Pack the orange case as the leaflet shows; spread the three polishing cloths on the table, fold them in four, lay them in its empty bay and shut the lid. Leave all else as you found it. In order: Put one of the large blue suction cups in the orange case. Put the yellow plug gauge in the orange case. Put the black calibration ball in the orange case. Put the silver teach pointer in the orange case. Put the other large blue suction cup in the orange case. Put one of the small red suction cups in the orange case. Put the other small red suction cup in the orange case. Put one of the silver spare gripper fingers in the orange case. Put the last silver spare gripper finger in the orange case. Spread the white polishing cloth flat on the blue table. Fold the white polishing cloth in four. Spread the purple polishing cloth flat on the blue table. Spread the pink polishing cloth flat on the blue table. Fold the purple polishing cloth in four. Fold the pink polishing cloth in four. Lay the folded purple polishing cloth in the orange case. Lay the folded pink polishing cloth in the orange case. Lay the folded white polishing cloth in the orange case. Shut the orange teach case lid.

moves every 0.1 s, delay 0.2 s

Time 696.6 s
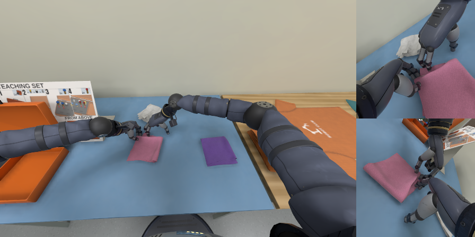C546 R470633349501600500400501493089t515495624i523598625m506598625r490541566l478540559e564571320 L445632342521598495493496400009t516462622i523438624m506438623r490460563l479461557e370562274 E497546

Li500504499r500500497l500500498
Lr500500497l500500498
Ri501500500 Lt500496499i500504499m500502499l500500498
Li500503500m500502500r500499497l500499498
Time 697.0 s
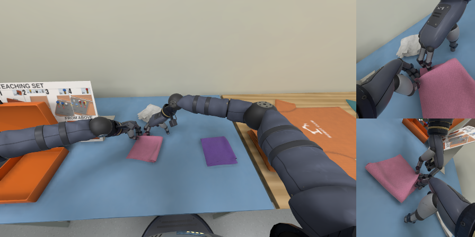C546 R470633349501600500400501493089t515495624i523598625m506598625r490541566l478540559e564571320 L445632342521598495493496400004t516459621i523439624m506442623r490460560l479460554e370562274 E497546

Lt501496500i500503500l500499498
hold
Lt501496499i499504499m500503499r500499499l500499499
Lt501495499i499505499
Ri500499500 Lm499504499r499498499
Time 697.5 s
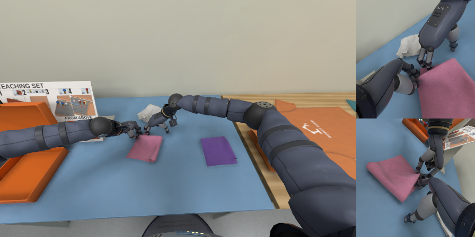C546 R470633349501600500400501493089t515495624i524599625m506598625r490541566l478540559e564571320 L445632342521598495493496400000t516457621i523441624m506443623r490459556l478458551e370562274 E497546

Lt501495498
Lt501494498i499506498m500505499
Ri499500500
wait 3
L500498500t501493497m499504498
L501495499500501499500
L501492498501503499500
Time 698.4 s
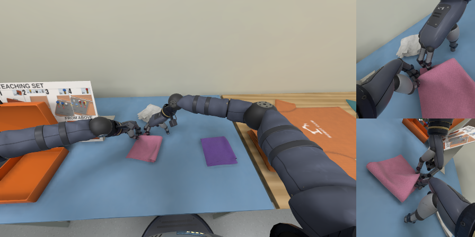C546 R470633349501600500400501493089t515495624i523598625m506598625r490541566l478540559e564571320 L445632342521598495493496400000t516458622i523442625m507444624r490457556l478458551e370562274 E497546

L501489497500503499500t501493498
L502487497500503499500
Ri500500501 L503485497500503499500
L503485498500503499500
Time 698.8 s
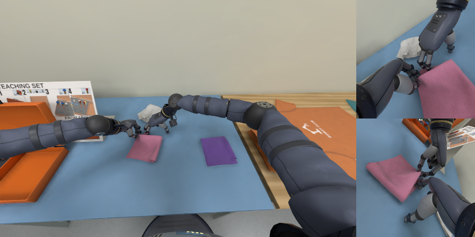C546 R471633349501600500400501493089t515495624i523598625m506598625r490541566l478540559e564571320 L445628342522597495489497401000t515458622i523442625m506444624r490457556l478458551e369561273 E497546

L502486500500503499500i499506498e499490500
L501488502499503499500e499492500
L501490503499502499500e500496499
Ri501499499 L501495502e500498500
